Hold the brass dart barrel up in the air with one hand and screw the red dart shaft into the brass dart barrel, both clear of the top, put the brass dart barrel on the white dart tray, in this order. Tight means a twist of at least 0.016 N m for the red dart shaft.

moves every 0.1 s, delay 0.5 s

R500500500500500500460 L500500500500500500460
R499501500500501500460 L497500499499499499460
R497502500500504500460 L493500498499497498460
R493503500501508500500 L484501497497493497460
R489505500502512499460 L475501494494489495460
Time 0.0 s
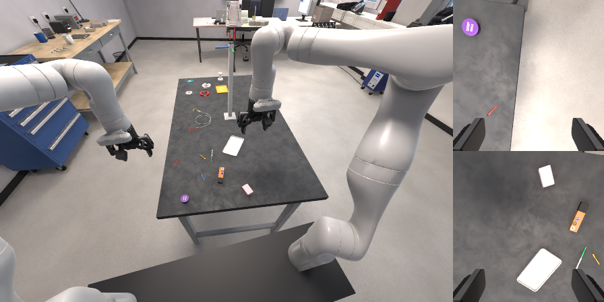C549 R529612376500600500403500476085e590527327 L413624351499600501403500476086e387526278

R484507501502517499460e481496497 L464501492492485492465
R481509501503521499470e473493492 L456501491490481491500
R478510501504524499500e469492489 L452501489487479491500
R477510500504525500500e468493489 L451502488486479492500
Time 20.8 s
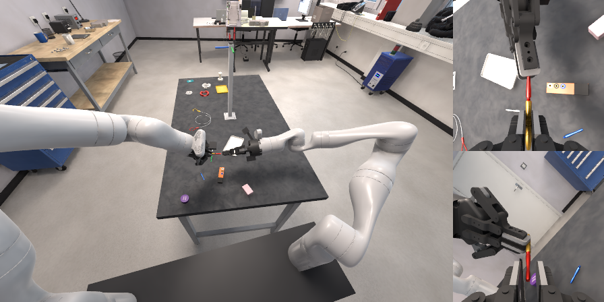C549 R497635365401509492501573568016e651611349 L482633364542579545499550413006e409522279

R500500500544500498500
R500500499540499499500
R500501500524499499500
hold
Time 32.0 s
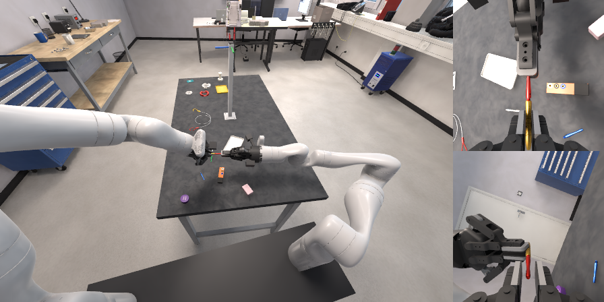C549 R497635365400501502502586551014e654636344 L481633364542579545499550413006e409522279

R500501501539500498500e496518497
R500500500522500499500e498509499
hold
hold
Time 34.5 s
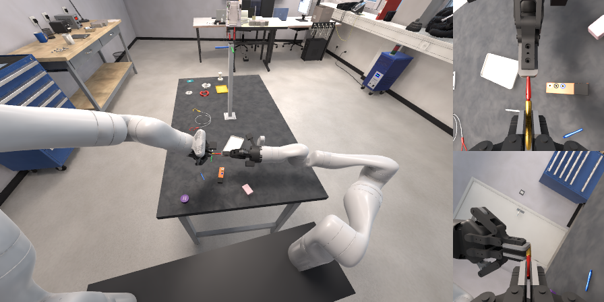C549 R498635365400500503501595532003e654634345 L481633364542579544499549413006e409522279

R500500500454500501500
R500500500455500501500
R500500500456500501500
R500500500457500501500
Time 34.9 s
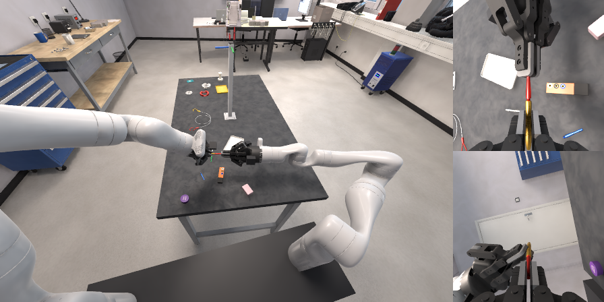C549 R498635365400501503499591459003e654628346 L482633364542579545499549413006e409522279

R500500500459500501500
R500500500460500501500
R500500500461500501500e496481503
R500500500463500501500
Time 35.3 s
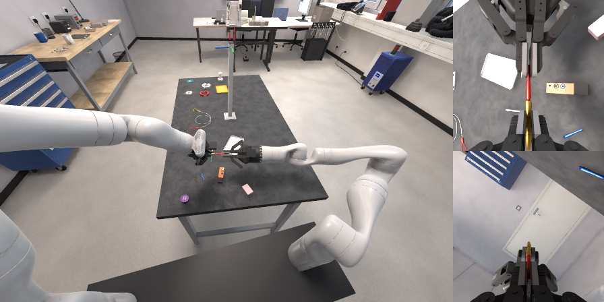C549 R498635365400501502498542409003e653620347 L482633364542579545499549413006e409522279

R500500500465500501500
R500500500466500501500
R500500500467500500500e490472505
R500500500469500500500e489474505
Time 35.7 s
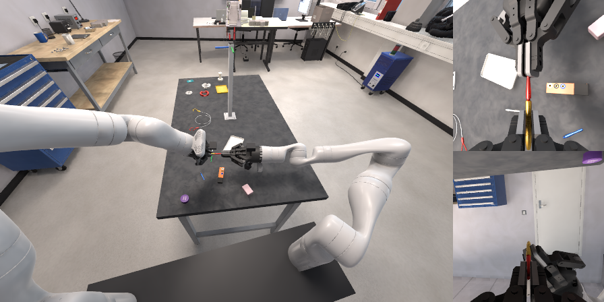C549 R497635365400501502498486401003e652614349 L482633364542579544499549413006e409522279

R500500500470500501500e486471506
R500500500470500501500e479464508
R500500500470500501500e474459508
R500500500470500500500e470460508
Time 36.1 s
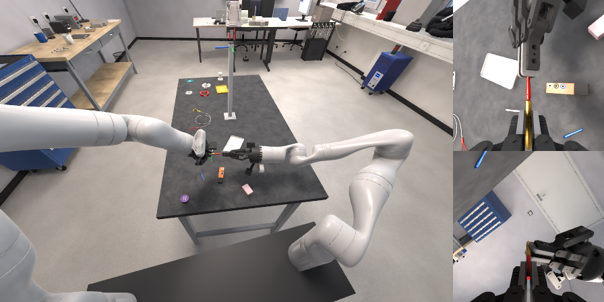C549 R497635365400500502498435424003e649605350 L482633364541579544499549413006e410522279

R500500500471500500500e469464508
R500500500472500501500e468469508
R500500500472501501500e469474507
R500500500473500501500e469476506
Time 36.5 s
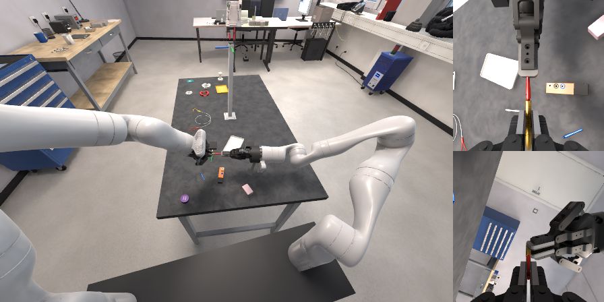C549 R498635365400501502499407463003e642591353 L482633364541580544499549413006e410522278

R500501500473500501500e468479506
R500501500474500501500e469482505
R500500500474500500500e470484504
R500500500474500501500e471486504
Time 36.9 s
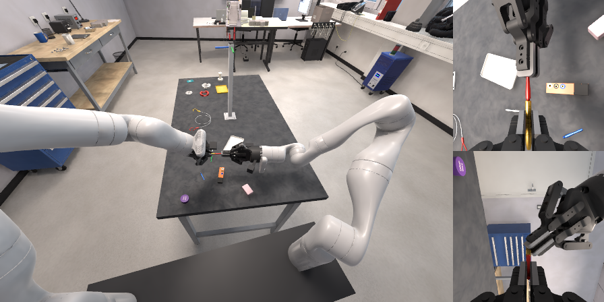C549 R498635365400501502500401514003e625573357 L482633364541579544499549413006e410522278

R500500500474501501500e470488504
R500500500475501501500e471490504
R500500500476500501500e474492503
R500501500475500501500e484495502
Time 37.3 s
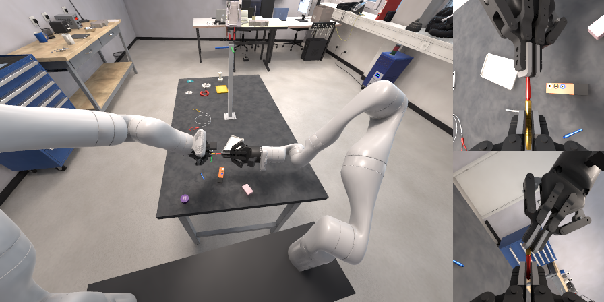C549 R498635365400501502501412548003e615566359 L482633364541579545499549413006e410522278

R500500500476500500510
R500500500485500500508
hold
hold
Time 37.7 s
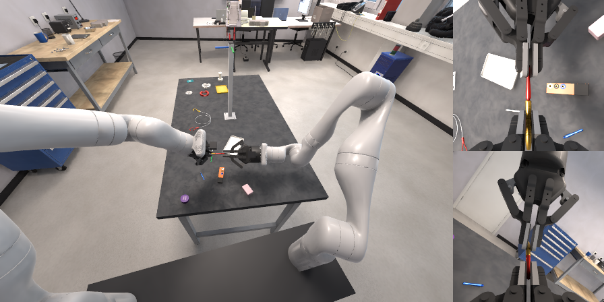C549 R498635365400501503502442582003e599559361 L482633364541579545499549413006e410522278

R500500500501500500500
R500500500510500500500
R500500500520500500500e516506499
R500501499524500500500e528510498
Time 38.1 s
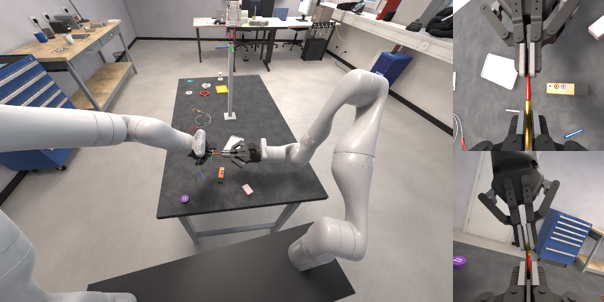C549 R497635365400501502502467594004e597558361 L482633364542579545499550413006e409522279

R500500500525500499500e530510496
R500500500525500499500e530511495
R501500500526500499500e530513495
R501500500526499499500e531515495
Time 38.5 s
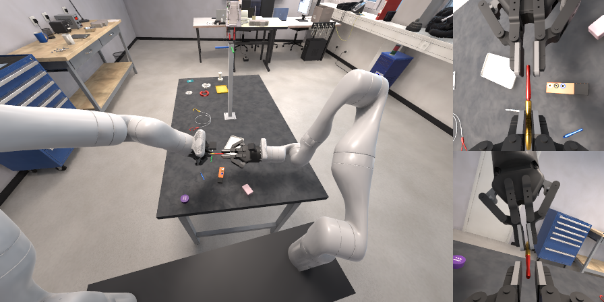C549 R497635365400501502502457590014e600559361 L481633364542579545499549413006e409522279

R501500500526499499500e531517494
R501500500527500499500e531519494
R500499500527500499500e531522493
R500500500527500499500e530524493
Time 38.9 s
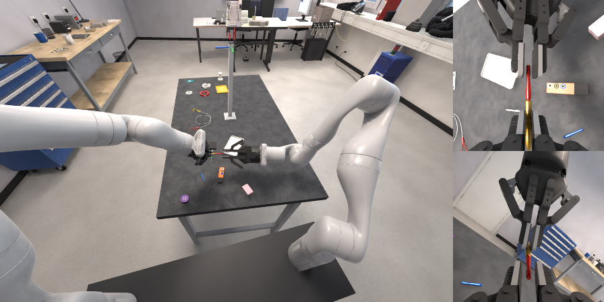C549 R497636365400501503501426567014e613565360 L481633364542579545499550413006e409522278

R501500500528500499500e530527492
R501500500529499499500e532533491
R501500500530499498500e532538490
R501500501531500499500e530542489
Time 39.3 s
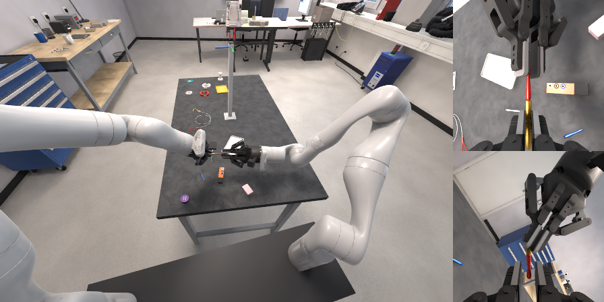C549 R497635365400500503500405532014e627574357 L481633364542579545499550413006e409522279

R500500500531500499500e522536491
R500500500531500499500e513524494
R500499499531500499500e509517495
R501500500531500499500e508517496
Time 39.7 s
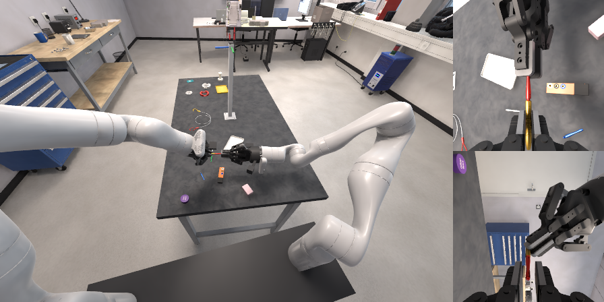C549 R497635365400500502499401488014e641589354 L481633364542579545499550413006e409522279

R500500500532499499500e507518496
R500500501533500498500e507519496
R500500500533500498500
R500500499535500499500
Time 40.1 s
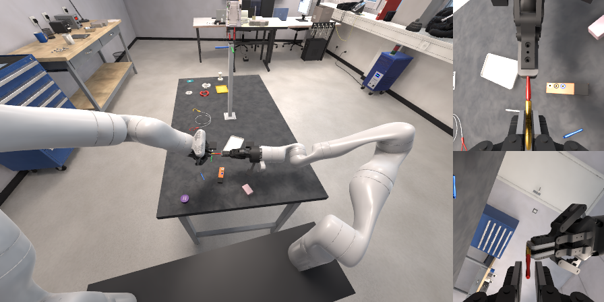C549 R497635365400500503498418442014e648603351 L482633364542579545499550413006e409522279

R500501500538500499500
R500500499539499499500
R500500500541500499500
R500500501543500499500
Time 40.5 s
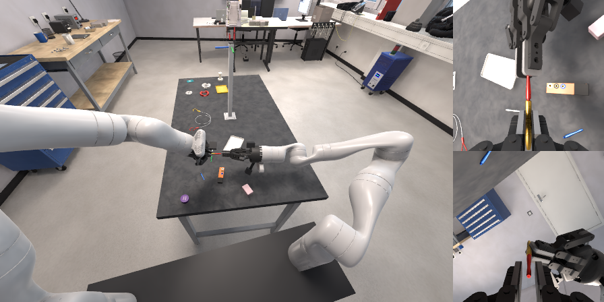C549 R497635365400501502497457410014e651611349 L481633364542579545499550413006e409522278

R500500499544500498500
R500500500545500498500
R500499500546499499500
R500500501546500499500
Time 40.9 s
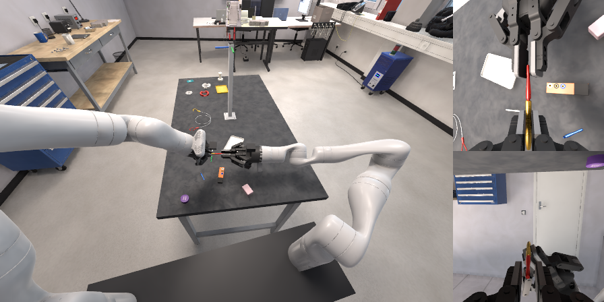C549 R497635365400501502498515401014e653620347 L482633364542579545499550413006e409522279

R500500500546500499500
R500500499547500498500
R501500500547500498500
R500500499547499499500
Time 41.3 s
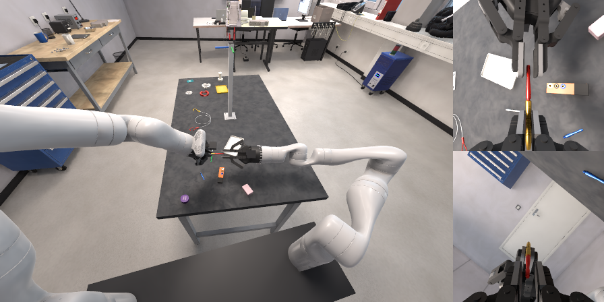C549 R497635365400501502499569428014e654625346 L481633364542579545499550413006e409522279

R500500500547499499500
R500500500547500499500
R500500500547500499500
R500500500546500498500
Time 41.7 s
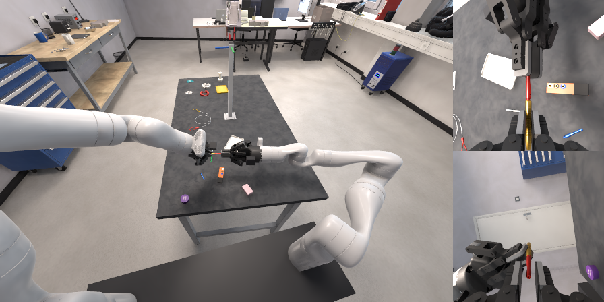C549 R497635365400501503501600493014e654631345 L482633364542579545499550413006e409522279

R500500500545500498500
R500500499544499499500
R500500500544499499500
R500501501538500499500
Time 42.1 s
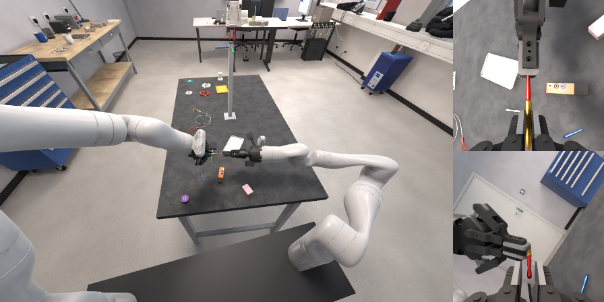C549 R498635365400501503502578562014e654637344 L481633364542579545499550413006e409522279

R500500500521500499500
hold
hold
hold
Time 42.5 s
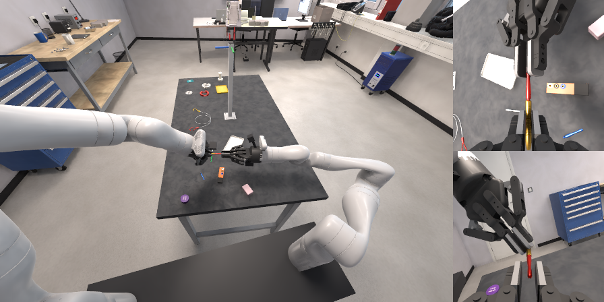C549 R498635365400501502502510599014e653645342 L481633364542579545499550413006e409522279

R499500500499500500486
hold
R500500500
hold
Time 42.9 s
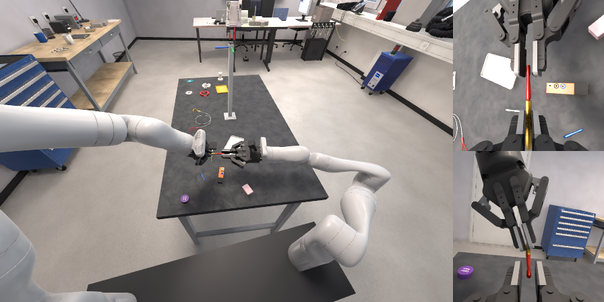C549 R498635365400501503502482598014e653647342 L482633364542579545499550413006e409522279

hold
hold
R500500500495500500500
R500500500478500501500
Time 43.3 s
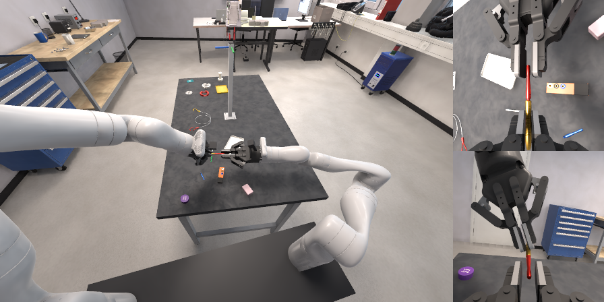C549 R497635365400501503502483598013e652647342 L482633364542579545499550413006e409522279

R500500500462500501500
R500500500456501501500
R500500500456501501500
R500500500455500501500
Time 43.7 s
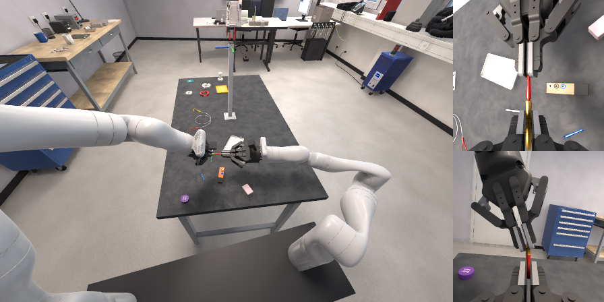C549 R498635365400501502502486599003e653646342 L482633364542579545499550413006e409522279

R500500500453500501500
R500500500453501501500
R500500500453501501500
R501500500454500501500
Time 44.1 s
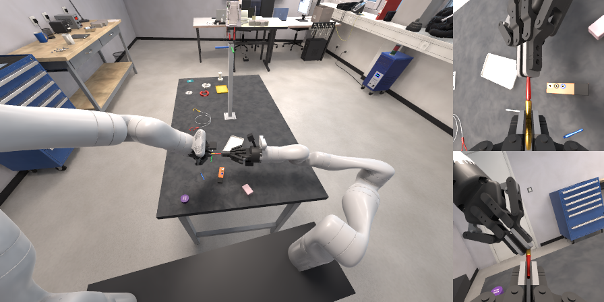C549 R497635365400501502503540592003e653642343 L481633364542579544499549413006e409522279

R500500500454500501500
R500500500453501501500
R500500499453501501500
R501500500453500501500
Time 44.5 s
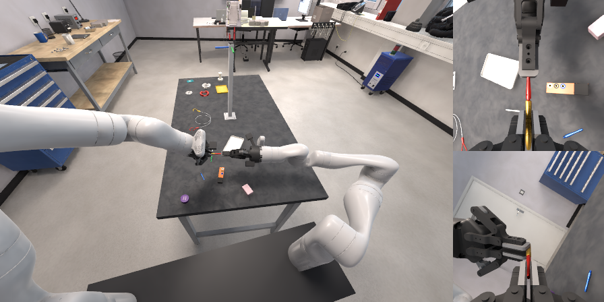C549 R497635365400501503502591542003e654636344 L481633364542579545499549413006e409522279

R500500500453500501500
R500500500453500501500
R500500500454500501500
R500500500456500501500
